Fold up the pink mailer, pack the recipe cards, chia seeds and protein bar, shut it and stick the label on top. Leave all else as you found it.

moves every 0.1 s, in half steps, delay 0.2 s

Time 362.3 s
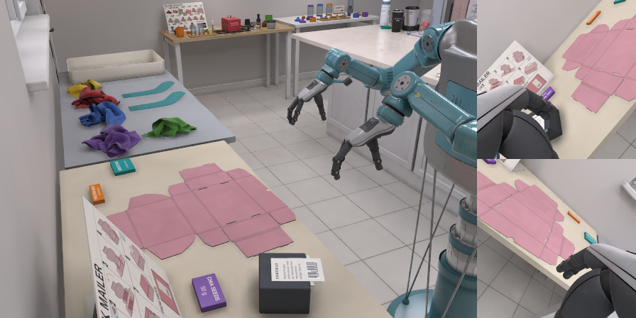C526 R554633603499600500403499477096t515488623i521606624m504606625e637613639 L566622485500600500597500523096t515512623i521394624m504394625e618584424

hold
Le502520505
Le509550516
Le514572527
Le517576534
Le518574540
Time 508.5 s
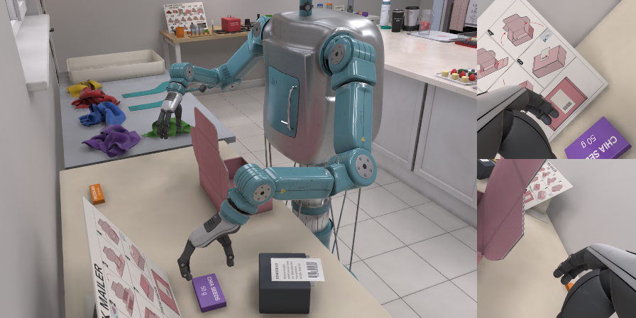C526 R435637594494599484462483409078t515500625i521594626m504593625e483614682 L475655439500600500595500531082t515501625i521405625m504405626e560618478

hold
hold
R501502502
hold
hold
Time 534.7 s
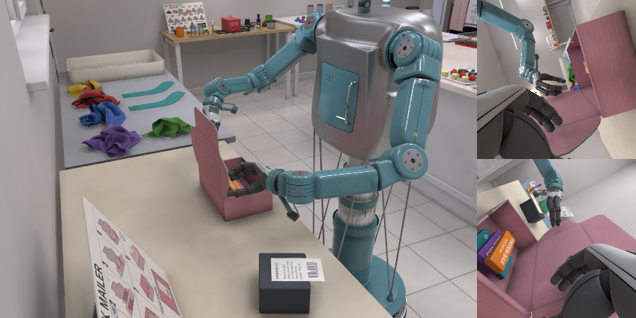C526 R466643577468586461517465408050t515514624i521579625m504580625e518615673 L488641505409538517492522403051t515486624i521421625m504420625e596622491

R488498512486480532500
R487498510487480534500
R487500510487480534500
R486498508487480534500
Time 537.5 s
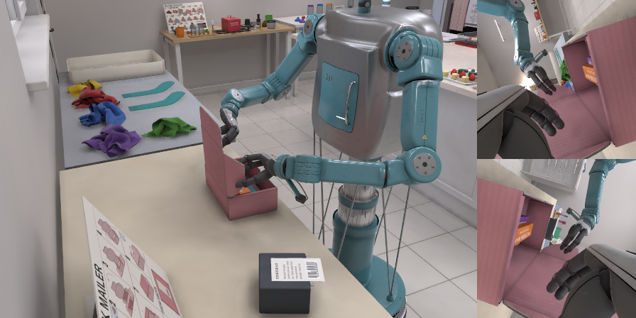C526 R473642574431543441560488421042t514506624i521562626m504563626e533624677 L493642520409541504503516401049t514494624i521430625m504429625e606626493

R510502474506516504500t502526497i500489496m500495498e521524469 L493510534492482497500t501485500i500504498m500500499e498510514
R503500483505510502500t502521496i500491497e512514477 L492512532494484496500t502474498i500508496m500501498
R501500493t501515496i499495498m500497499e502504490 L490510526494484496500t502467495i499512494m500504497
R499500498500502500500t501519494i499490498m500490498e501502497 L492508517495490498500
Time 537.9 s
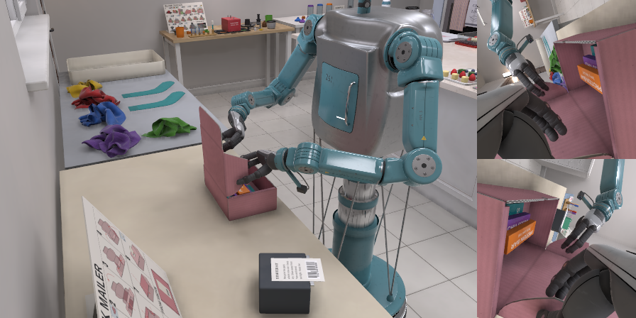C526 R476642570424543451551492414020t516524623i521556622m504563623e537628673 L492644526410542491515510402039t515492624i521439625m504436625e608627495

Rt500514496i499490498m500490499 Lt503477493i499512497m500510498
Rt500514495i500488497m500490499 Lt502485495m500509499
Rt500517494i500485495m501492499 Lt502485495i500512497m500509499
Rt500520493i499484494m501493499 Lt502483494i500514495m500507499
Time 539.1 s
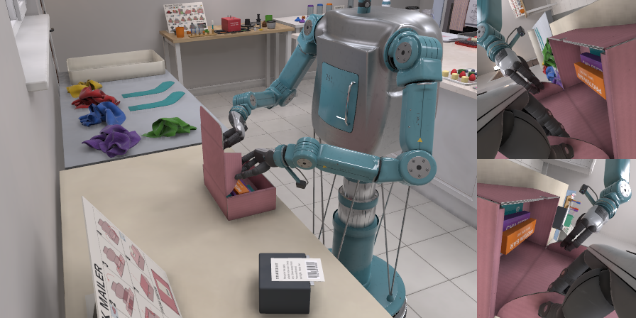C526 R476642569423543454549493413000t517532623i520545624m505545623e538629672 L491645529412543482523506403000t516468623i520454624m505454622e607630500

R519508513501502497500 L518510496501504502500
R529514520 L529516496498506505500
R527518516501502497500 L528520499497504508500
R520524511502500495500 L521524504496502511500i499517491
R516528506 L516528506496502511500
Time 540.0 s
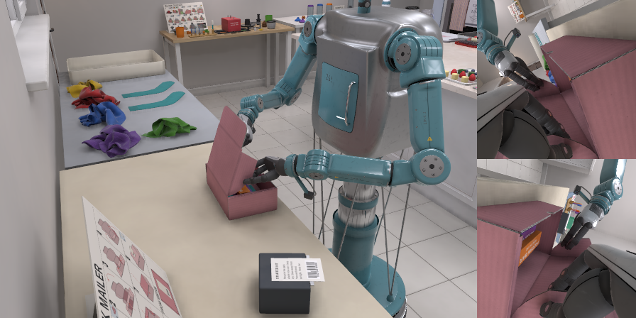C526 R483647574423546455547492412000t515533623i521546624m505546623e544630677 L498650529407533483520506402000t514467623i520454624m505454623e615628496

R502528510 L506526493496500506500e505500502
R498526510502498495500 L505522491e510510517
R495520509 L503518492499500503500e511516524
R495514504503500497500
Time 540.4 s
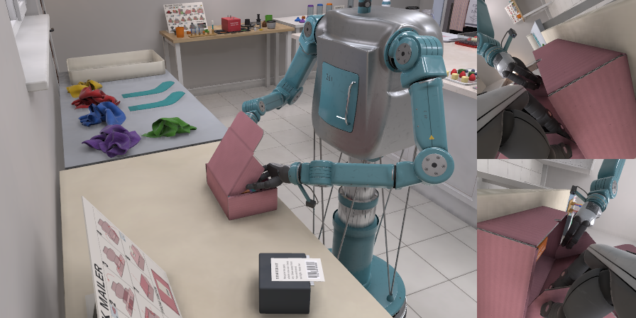C526 R485652575424547455547492412000t515534623i521546624m505547624e545629678 L500654528405527482520504402000t514466623i520454624m505454623e617626494

Rt507524490i498482490m500494497 Lt506477491i498519490
R496508502
hold
hold
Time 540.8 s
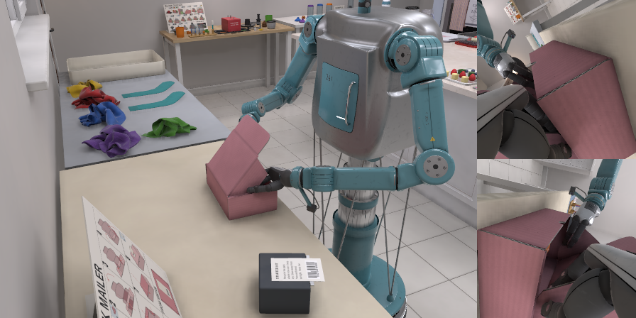C526 R485653576425548455547492412000t514534623i521546624m504547624e545629679 L500656527405525481520504402000t514466623i520454624m505453623e618628497

Lt503487496i499510495m500502499
Lt500499500i500501500m500501500
Rt508524490i498481489 Lt500501500i501499500m500499500
Lt501501500i502499500m500498500
Lt501501500i501497501m500497500
L497502499t501501499i501496500m500497500
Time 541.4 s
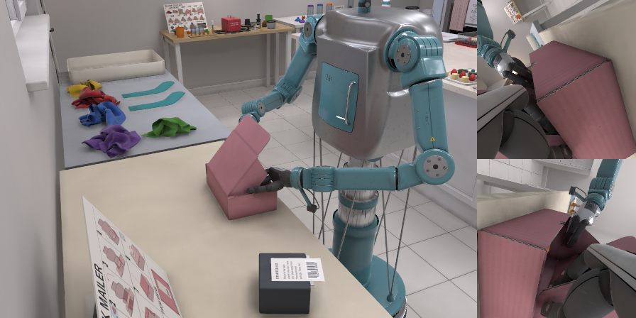C526 R485654576425549455547492412000t515535623i521546624m504547624e545629679 L500656527405526481520504402000t513469623i520454624m505453623e618628497

Lt501502499i501492501m500496500
Li501490501
Lt502502500i501492501
Rt509523490i498480489 Li500499500
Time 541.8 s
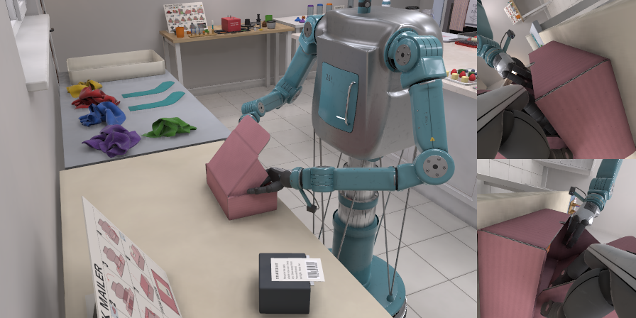C526 R485654576425549455547492412000t515535623i521546624m504547624e545629679 L500657527405526482520504402005t513471623i521453625m505450623e618628497

R496506502 L499500494500502500500
R496504502 L500500485500504500500
L498502481500504500500
R496504502 L499504487t500500501i500498500m500498501
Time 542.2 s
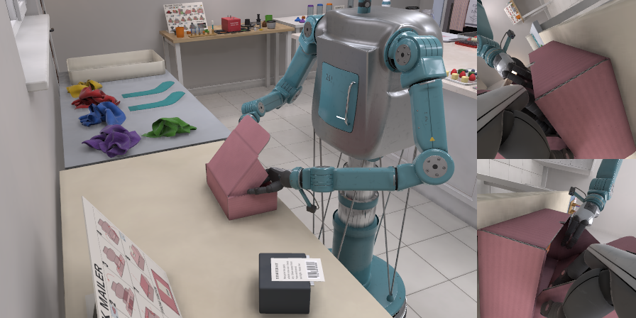C526 R485654576425549455547492412000t515535623i521546624m504547624e545629679 L500657527405526482520504402010t514472623i521448625m505448623e618628497

Lt500498501i500497500m500496501
L499502498500500500500t500496500i500497499
Lt500495500i500498500m500498500
Lt500496501i500497501m499503501
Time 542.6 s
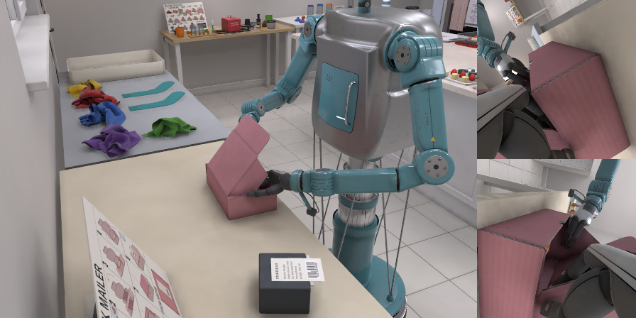C526 R485653576425549455547492412000t516535623i521546624m504547624e545629679 L500657524405526484518504402012t515473623i521446625m505445624e618629498

Lt500496501i500497501
R496506502t510523490i498479488 Lt500501501m500504501
Lt501496499i500503499m500501499
Lt502488496i499508497m500503497
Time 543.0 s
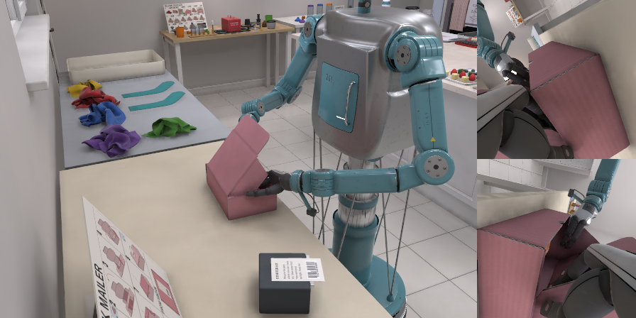C526 R485653576425549455547492412000t516535623i521546624m504547624e545629679 L500657524405526484518504402010t515469624i521443625m504444625e618629498

Lt502483494i499511496m500504496
Lt502485495m500505497
Lt503487496i500508497
Lt504488496i500509497m501505498
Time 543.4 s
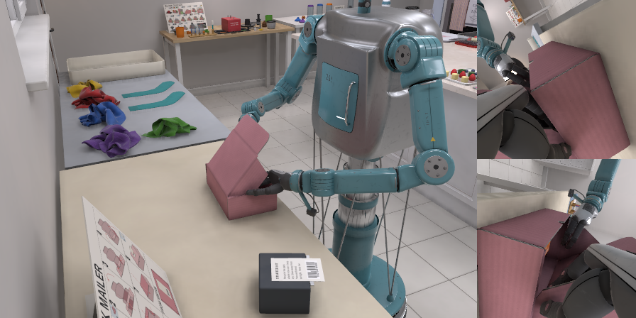C526 R485653576425549455547492412000t516535623i521546624m504547624e545629679 L500657524405526484518504402001t514462622i521447624m504446624e618629498

Lt504487495i499510496m501506497
Lm501507497
Lt504484494i499512495m500508497
Lt504487495i500510496m500507497
Rt508518493i498482490m501495497 Lt504482493i500513494m500508496
R496502506t503507498i499493497m500498499 L500504500t505480491i499514493m500509496
R495496509t500499500i500501500m500501500 L500508500t505478490i498515492m500509495
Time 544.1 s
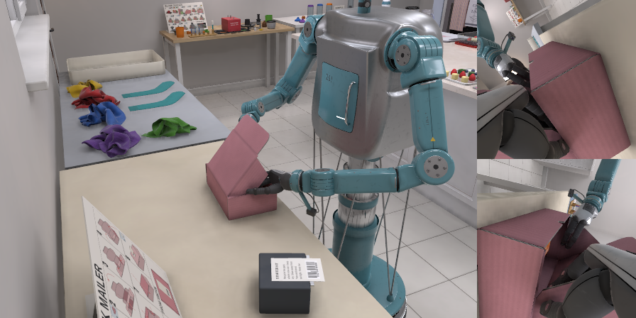C526 R485653576425549455547492412000t516535623i520546624m504547624e545629679 L500657524405526484518504402000t514460622i521448624m504447625e618629498

R493494510500500500500t500499500i500501500 Li497515493
R497496508
R524492514501502497500t500499500m500499499
R552488523504504494500t500496500i500501499m500501499e556508517 L501506497
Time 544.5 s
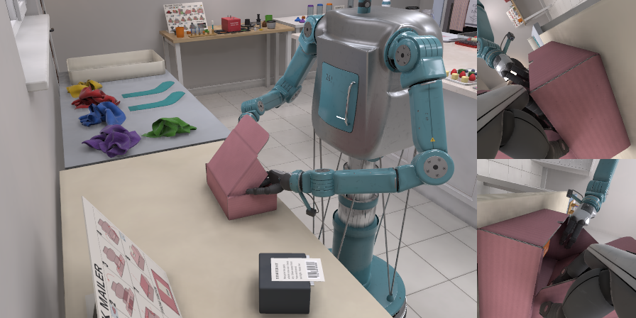C526 R485653577425549455547492412002t516534623i521550625m504551626e544628680 L500657525405525484518504402000t513460622i522448624m503447625e618629499

R574486533504504494500t499491501i500513499m500514499e572506525
R578488538502502495500t499498501i500511499m500511500e574498533
R563486549499504494500t499495501i500514500m500513500
R538482562496508491500i500506501m500505500
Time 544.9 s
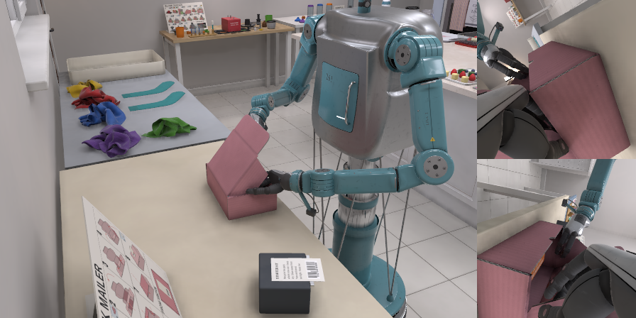C526 R496650582426552457545491411014t516528623i521557624m504558625e553629683 L500657525405525484517504402000t513460622i522448624m503447625e618629499

R503474575492514486500t500491500i500508501m500507500
R473466578488520483500t500487500i500511500m500510500
R455454555486522478500t500483500i500515500m500515500
R448444525486522473500t500483500i500516500m500516500
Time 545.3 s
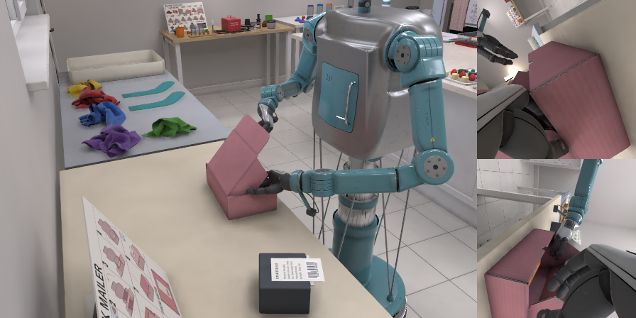C526 R502645596428556460538484409031t515523624i521568625m504569625e563623695 L500657525405525484517504402000t513460622i522448624m503447625e618629499

R444438503487522471500t500490500i500511500e481530462
R448440492487524471500t500497500e474540446 Lt507478490i497516492m502509495
R455438478487524471500t500501500e461544432
R458438464488522473500e449542420
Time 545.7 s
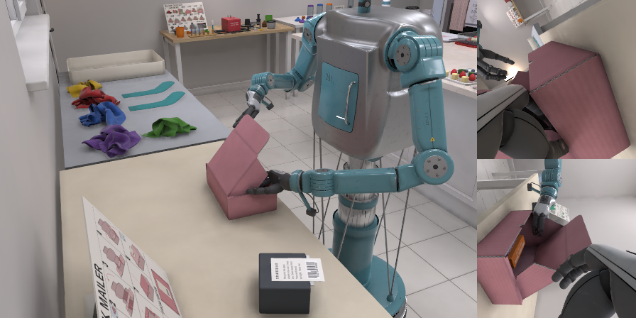C526 R491634601434566465519470407065t515505624i521585625m504586625e561622696 L500657525405525484517504402000t513460622i522448624m503447625e618629499

R464438448487522471500e439540402
R469438435487522471500e432532390
R473438429487522471500e430520382
R476440425487522471500
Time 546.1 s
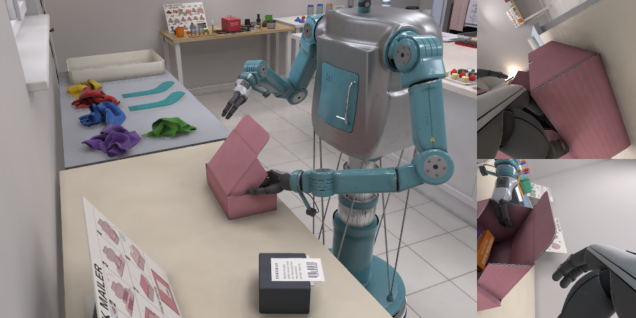C526 R484622593443576469496459409065t515507624i521586625m504586625e551630680 L500657525405525484518504402000t514460622i522448624m505447625e618629499

R488450418487522471500
R501460410487522471500e451488399
R522476403489520474500e458482429
R538494402489520476500e466482447
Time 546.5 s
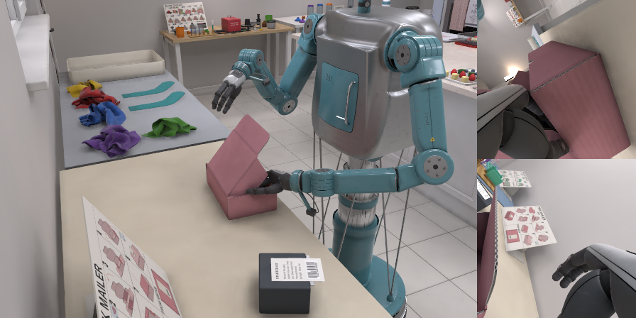C526 R480611577455584469473454415065t515507624i521586625m504586625e537632656 L500657525405525484518504402000t514460622i522448624m505447625e618629499

R548506402490518478500e474484452
R553510402491516480500e476482451
R553510402489514481500e477478449
R551512407489514481500e481476447
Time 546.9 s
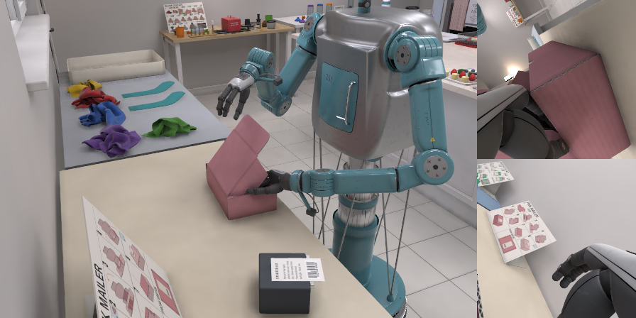C526 R489610557465588468454455424065t515507624i521586625m504586625e529629642 L500657525405525484518504402000t514460622i522448624m505447625e618629499

R534508439494510487500e488482464
Re493492485
R503500497 Lt508478490i497516491
hold
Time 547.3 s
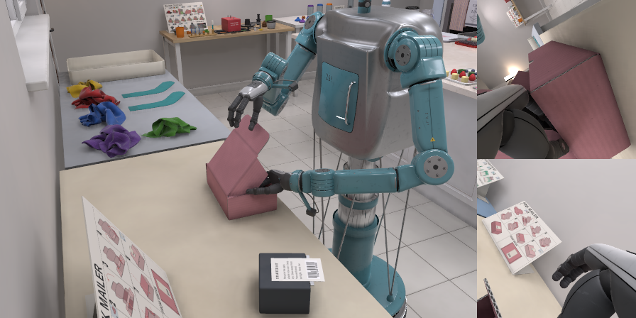C526 R498612541472590467443456430065t515507624i521586625m504586625e526624632 L500657525405525484517504402000t514460622i522448624m505447625e618629499

R499500498
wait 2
R497502499
R497502499
hold
Li496517491
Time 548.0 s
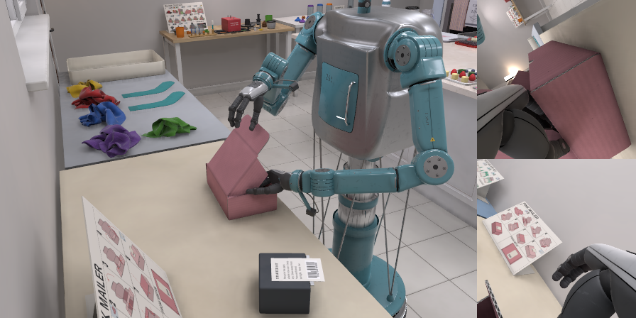C526 R498612541472590466443456430065t515507624i521586625m504586625e525624632 L500657525405525484518504402000t514460622i523449624m505447624e618629499

hold
hold
R518514507498502501500e496502521
R537530514496504502500e491502539 Lt509478490i499516492
R540544515e495504544
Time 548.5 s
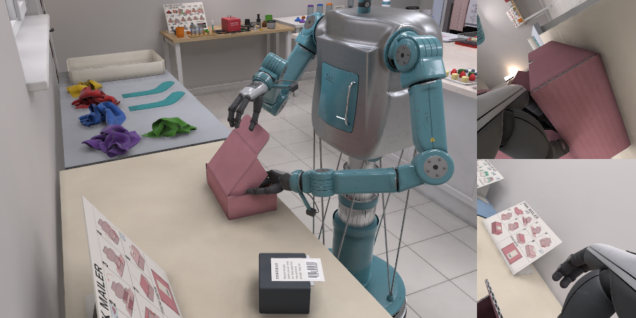C526 R497612541472590466443456430065t515507624i521586625m504586625e525624632 L500657525405525484518504402000t514460622i521448624m505447624e618629499

R531552510e509512535
R519562504505500496500e518516525 Li502514494
R509568500506500495500t502493500
R494566496508500494500t503492500
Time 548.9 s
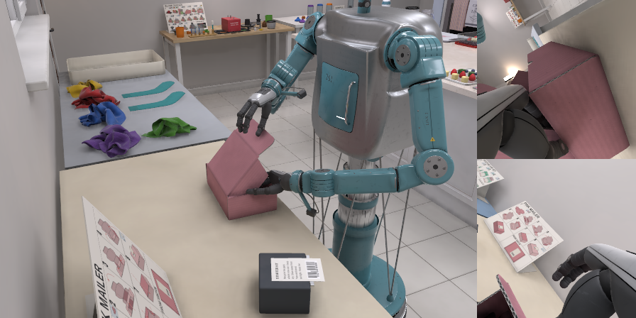C526 R504618544471589465443454432059t514512624i521586625m504586625e525625640 L500657525405525484517504402000t512460622i517448623m505447624e618629499

R486560493508500492500t503491500 Li501516492
R478552490514500487500t503490500
R472544486521502482500t502492500
R467534484525500478500 Li503514493
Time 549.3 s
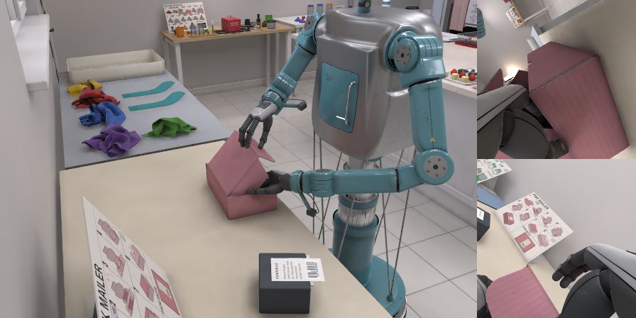C526 R505630544475592469441460430062t515509624i521586625m504586625e527627642 L500657525405525484517504402000t513460622i518448624m505447625e618629499

R469530483529500476500t499499501
R468528486531500475500t497502501
R470526487529500476500t496504501 Li500516492
R479516492518500486500t495506500
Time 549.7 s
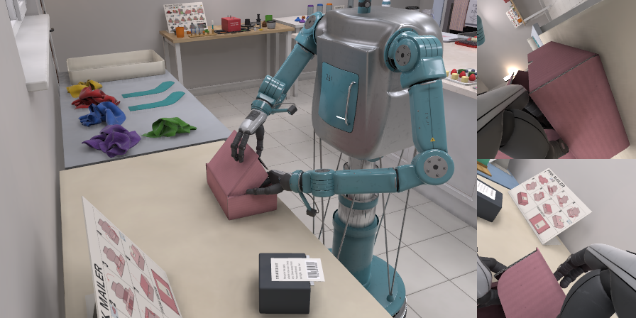C526 R500637542487598483437479426071t519501624i521586625m504586625e523623634 L500657525405525484518504402000t513460622i519448624m505447625e618629499

R489506496506500495500t495507500
Rt494508500
Rt495508500
Rt496504500i500499500
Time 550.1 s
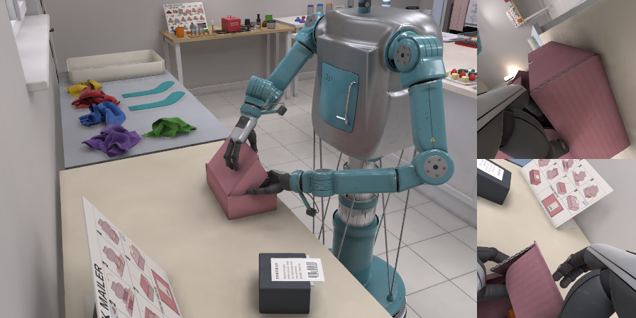C526 R496641540501600500435501424070t518501624i521586625m504586625e520618627 L500657525405525484518504402000t514460622i520448624m505447625e618629499

Rt498506500i500496500m500498500
Rt499508500i500494500m500497500
Rt499507500 Le503506512
Rt499504500i500498500m501500500 Le504514529
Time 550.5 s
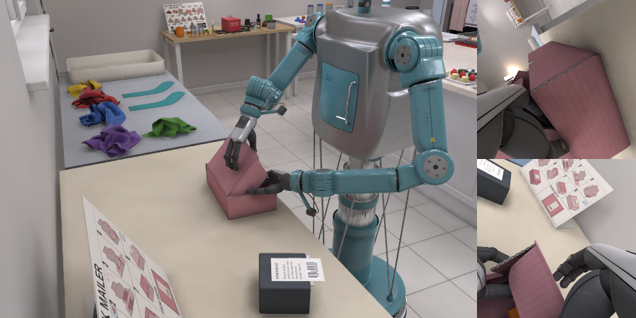C526 R496641540501600500435501424067t516504624i521585625m504586625e520618627 L500657525405525484518504402000t514460622i520448624m505447625e618629499

Rt499502500i500499500 Le506522543
Rt499501500i500500501 Le505524550
Ri500501500m500501500
Rt498501500
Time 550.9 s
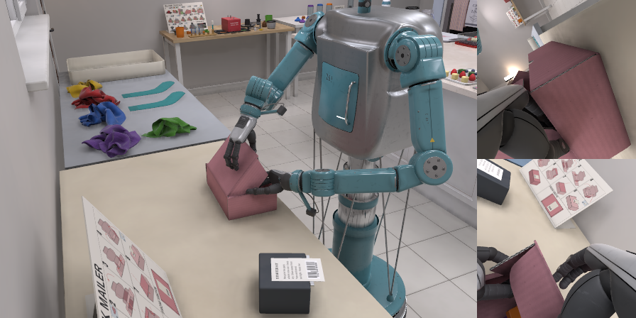C526 R496641540500600500435500424065t516505624i521584625m504584625e520618627 L500657525405525484517504402000t514460622i520448624m505447625e619632503

Le500504509
hold
Rt498501500m500501500
hold
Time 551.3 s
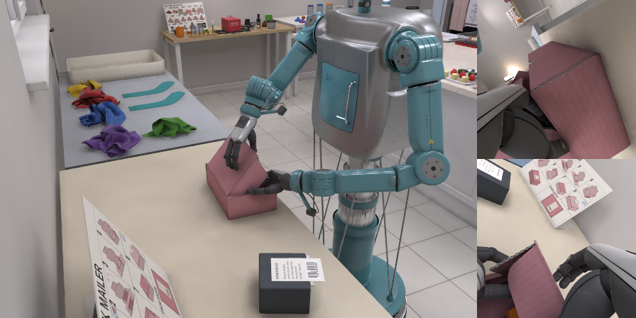C526 R496641540500600500435500424067t517503624i521585625m504585625e520618627 L500657525405525484517504402000t514460622i520448624m505447625e619634507

L501504497t505487495i500510496m500506498
L502500495500500500500t501498499i500502499m500501499
Rt498503500 L502496495t500501500i500499500m500499500
Lt500502500i499499500
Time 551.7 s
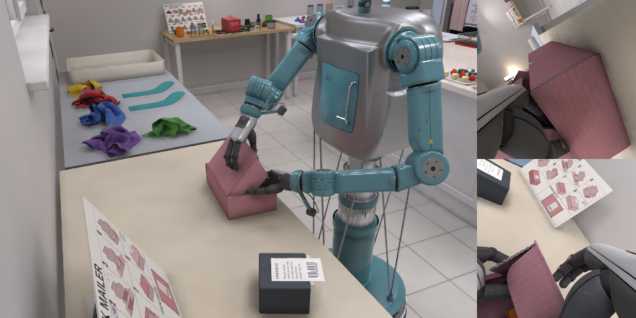C526 R496641540500600500435500424068t517502624i521585625m504586625e520618627 L500657525405525484517504402000t514460622i520448624m505447625e619634508

Ri500499500 L511494500t501500500i500501499
L542488510501502497500t500501500i500500499m500500499
L570486519501502493500t500506500i500495499m500494499
L585486524501502493500t500508501i500491500m500490499
